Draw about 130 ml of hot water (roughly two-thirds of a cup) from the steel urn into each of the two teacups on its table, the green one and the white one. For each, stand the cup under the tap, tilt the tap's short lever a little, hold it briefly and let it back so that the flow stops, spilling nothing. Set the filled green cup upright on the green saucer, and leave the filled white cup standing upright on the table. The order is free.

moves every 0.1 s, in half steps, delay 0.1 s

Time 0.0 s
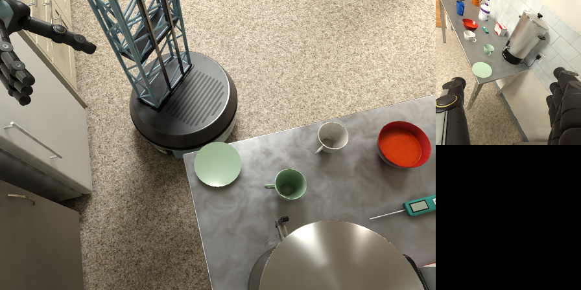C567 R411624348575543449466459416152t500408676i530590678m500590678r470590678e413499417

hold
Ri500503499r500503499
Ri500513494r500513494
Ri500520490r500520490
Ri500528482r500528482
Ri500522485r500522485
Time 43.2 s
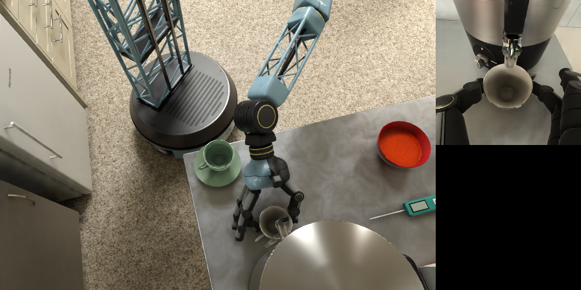C567 R526705283518557420402500478073t500449676i530599675m500546678r470598675e560648442

Rm500501500
Rt500499500
Rt500499500m500500499
Rt500497500m500502500
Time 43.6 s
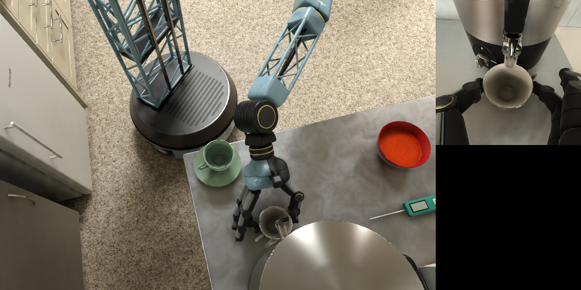C567 R526705283518557420402500478077t500448676i530599675m500548678r470598675e560648442

Rt500493500i500509495m500508500r500509495
R500498502t500490500i500514491m500512500r500515491
R498488512t500491500i500514491m500511500r500519487
R496474523t500495500i500513491r500517488e508494521
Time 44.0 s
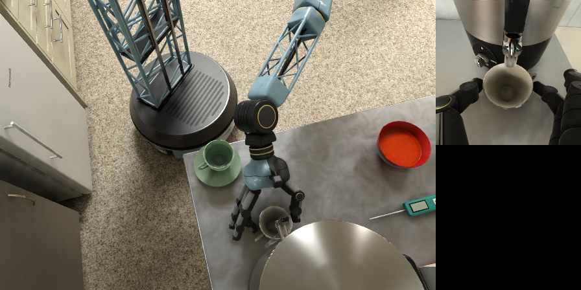C567 R526705283518558420402500478092t500441676i530608670m500556678r470608670e560648442

R493454534i500514490r500512491
R490438538t500499500i500511491m500501500r500508493
R493430532498500500500
R495428519i500503497r500503497e515462516
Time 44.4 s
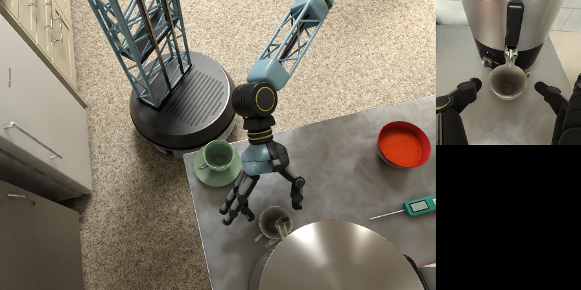C567 R524694290518557420402500478099t500438676i530622660m500560678r470622660e563644447

R501424504498500498500i500505496e513458504
R501422494498500498500r500505496e511454494
R502434489i500504497r500505496e509460490
R502452489i500501499e507466491
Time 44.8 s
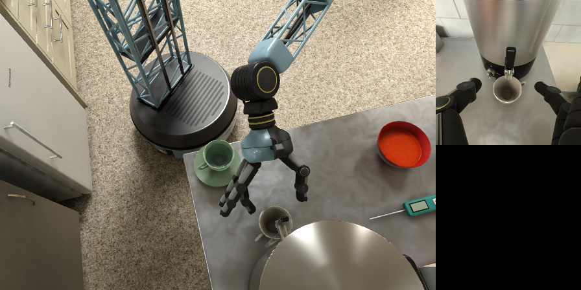C567 R524678291518555419402500478100t500438676i530625657m500560678r470623659e565635449

R501474494498500500500r500501499
Rr500501499
hold
Ri500502498
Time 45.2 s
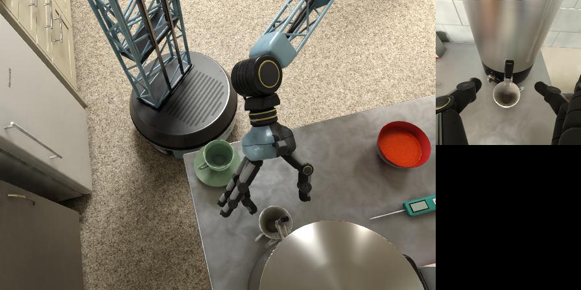C567 R525674290518555418402500478100t500438676i530623659m500560678r470623658e566631447

Rt500502500i500502498m500498500r500501499
Rt500505500m500495500
R502500498
R501498496m500495500
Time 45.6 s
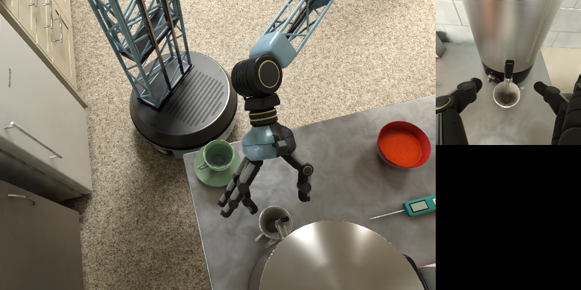C567 R525674290518555418402500478095t500440676i530622659m500558678r470623659e566631448

R501498494m500495500r500502498
R501496494m500495500
R501496492t500502500m500495500
R500496490t500503500m500495500
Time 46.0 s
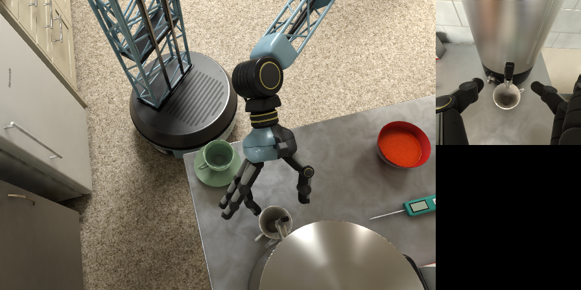C567 R525673288518555418402500478087t500442676i530622659m500552678r470622659e566631447

R500496490t500503500m500495500
R502496489t500504500m500495500
R504496487t500505500m500495500
R502496488m500495500
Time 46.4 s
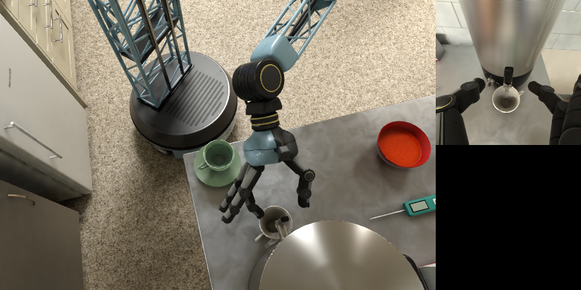C567 R525672286518555418402500478077t500446676i530622659m500546678r470622659e566629444

R502496488t500505500m500495500
R502496489t500505500m500495500
R502496489t500505500m500495500
R500498490t500505500m500495500
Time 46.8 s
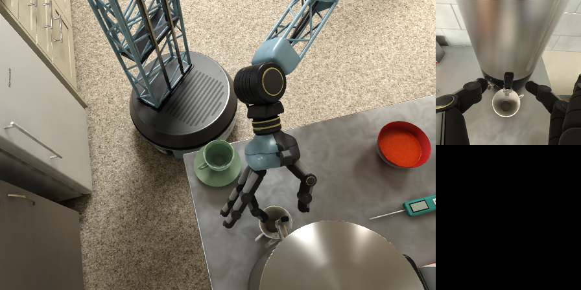C567 R526672283518555418402500478068t500450676i530622659m500541678r470622659e566629443

R500498490t500505500m500495500
R500498490t500505500m500495500
R503498491t500505500m500495500
R503498493t500505500m500495500
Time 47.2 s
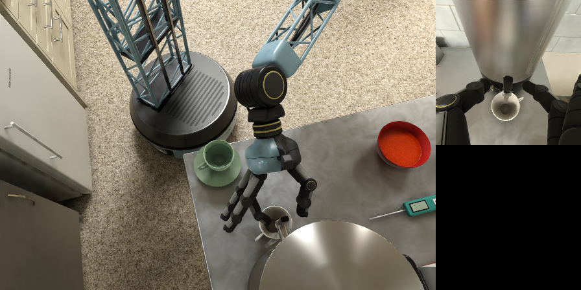C567 R526671281518555418402500478056t500456676i530622659m500535678r470622659e565628440

R501498494t500505500m500495500
R501500494t500505500m500495500e497504492
Rt500505500m500495500e497506496
R500500498t500505500m500495500
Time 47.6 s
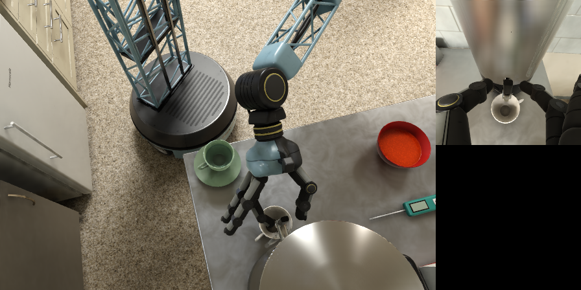C567 R527671280518555418402500478047t500460676i530622659m500530678r470622659e565628439

R500498498t500505500m500495500
Rt500506500m500495500
Rt500506500m500495500
Rt500506500m500495500
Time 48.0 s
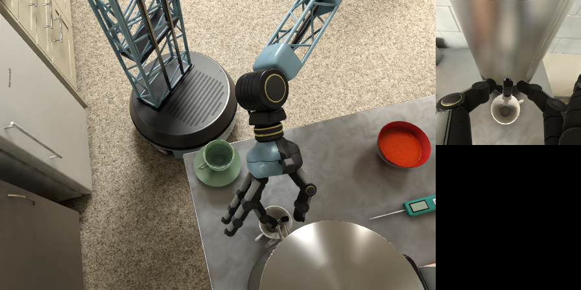C567 R527671280518555418402500478035t500466676i530622659m500525678r470622659e565628439

Rt500506500m500495500
Rt500506500m500495500
Rt500505500m500495500
Rt500505500m500495500
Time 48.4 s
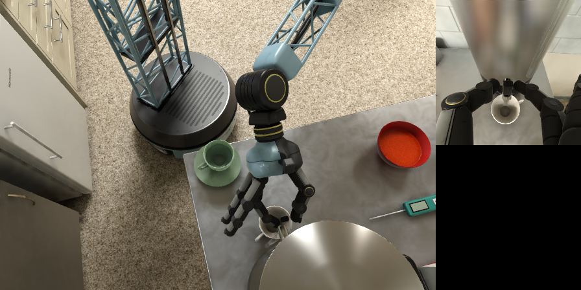C567 R527671280518555418402500478023t500473676i530622659m500519678r470622659e565628439

Rt500505500m500495500
Rt500505500m500500499
Rt500505500
Rt500505500
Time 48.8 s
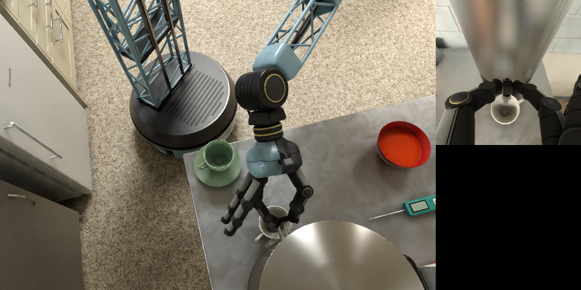C567 R526671280518555418402500478016t500478676i530622659m500517678r470622659e565628439

Rt500503499i500502498m500492498r500502498
Rt500506497i500498501m500485495r500499501
Rt500509496i500494505m500480493r500494505
Ri500492506m500482493r500492507
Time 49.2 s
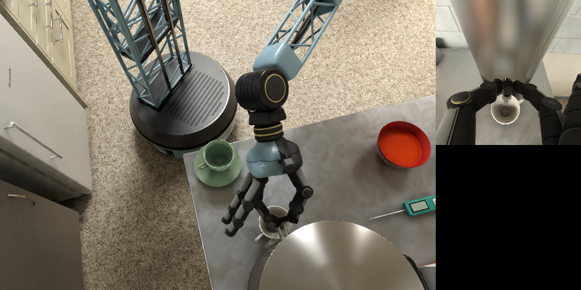C567 R526671280518555418402500478013t500479676i530619662m500516678r470621661e565628439

Ri500493505r500491507
R500500502i500495503r500492506
R499500508i500499501r500495504
R498502514
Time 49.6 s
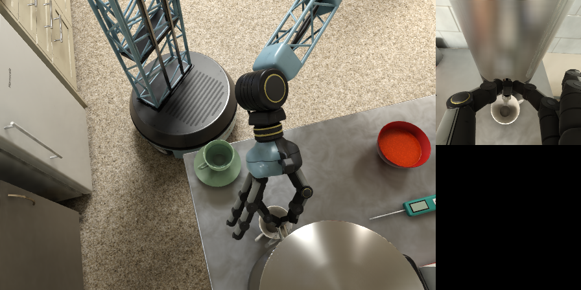C567 R526671280518555418402500478013t500479676i530606672m500515678r470611669e565628439

R497504519
R497504519502500500500i500502499r500499500
R497506519
R498508514r500497502
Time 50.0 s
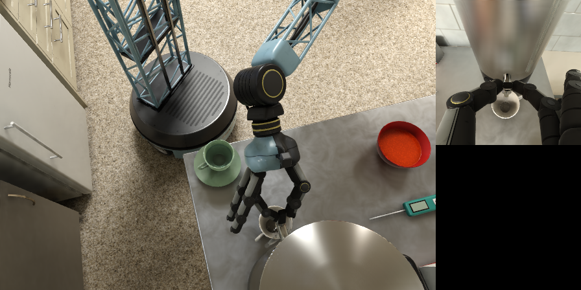C567 R526672283518555419402500478013t500480676i530608670m500516678r470608670e565628442

R500506510r500494503
R501502504
Rr500497502
Rr500496502
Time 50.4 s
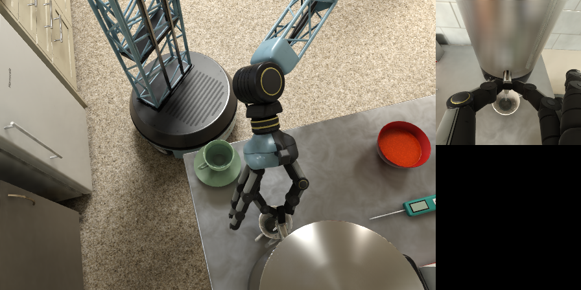C567 R525673285518555419402500478013t500480676i530608670m500516678r470602673e566629443

hold
Rr500498501
Rr500498501
hold
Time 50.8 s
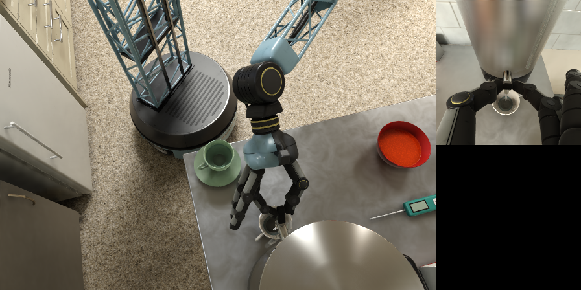C567 R525673285518555419402500478013t500480676i530608670m500516678r470600675e566629443

hold
hold
hold
hold
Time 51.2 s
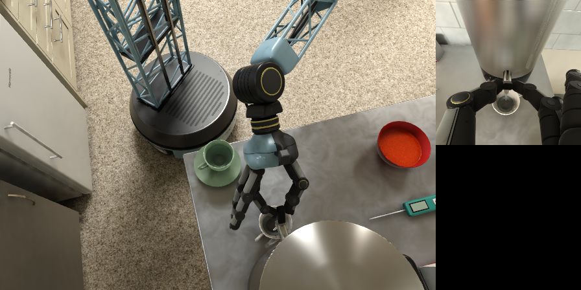C567 R525673285518555419402500478013t500480676i530608670m500516678r470598675e566629443

hold
hold
hold
hold
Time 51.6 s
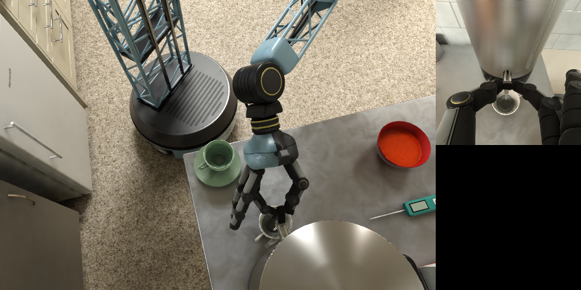C567 R525673285518555419402500478013t500480676i530608670m500516678r470598675e566629443

hold
hold
hold
hold
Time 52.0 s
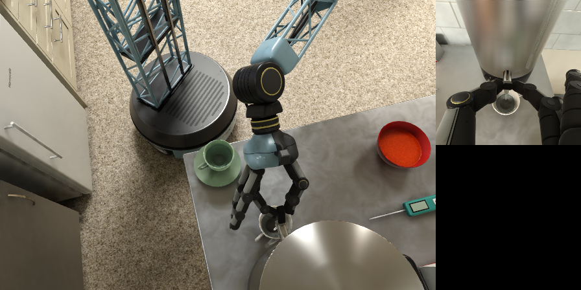C567 R525673285518555419402500478013t500480676i530608670m500516678r470598675e566629443

hold
hold
hold
hold
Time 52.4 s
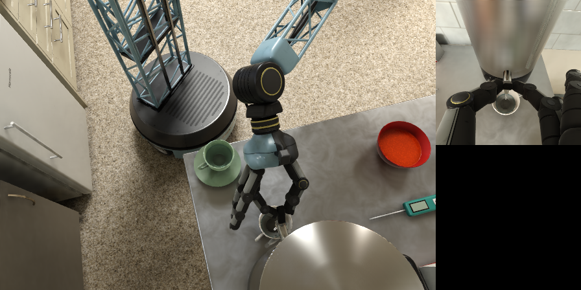C567 R525673285518555419402500478013t500480676i530608670m500516678r470598675e566629443

hold
hold
hold
hold
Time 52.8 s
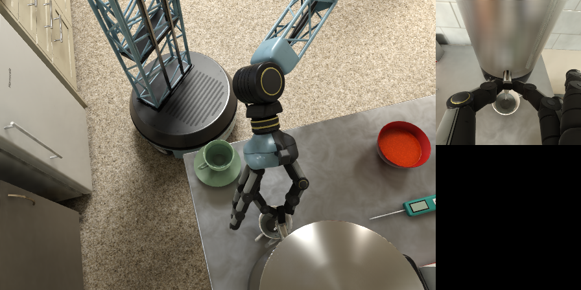C567 R525673285518555419402500478013t500480676i530608670m500516678r470598675e566629443

hold
hold
Rt500510496m500484494r500499500
hold
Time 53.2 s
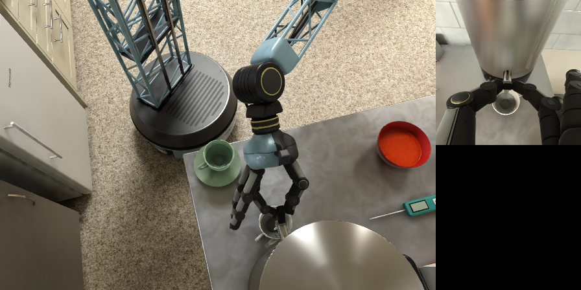C567 R525673285518555419402500478013t500480676i530608670m500516678r470598675e566629443

hold
Rr500498501
hold
hold
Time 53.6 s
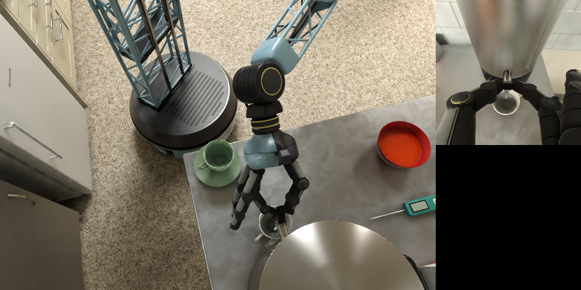C567 R525673285518555419402500478013t500480675i530608670m500516678r470596676e566629443

hold
hold
hold
hold
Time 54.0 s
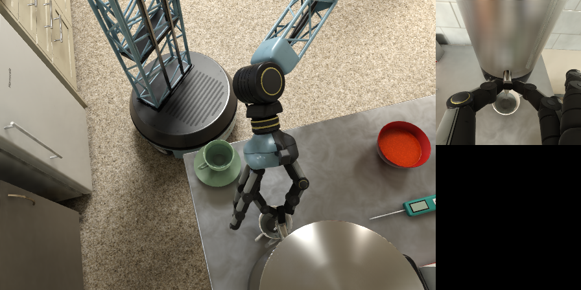C567 R525673285518555419402500479013t500480675i530608670m500516678r470595676e566629443

hold
hold
hold
hold
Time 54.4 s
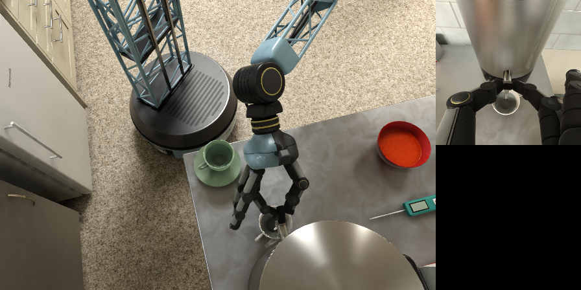C567 R525673285518555419402500479013t500480675i530608670m500516678r470595676e566629443

hold
hold
hold
hold
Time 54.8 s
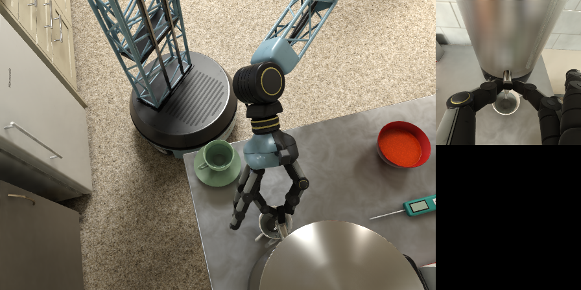C567 R525673285518555419402500479013t500480675i530608670m500516678r470595676e566629443

hold
hold
hold
hold
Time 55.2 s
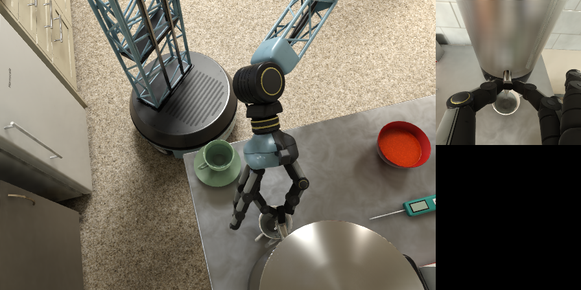C567 R525673285518555419402500479013t500480675i530608670m500516678r470595676e566629443

hold
hold
hold
hold
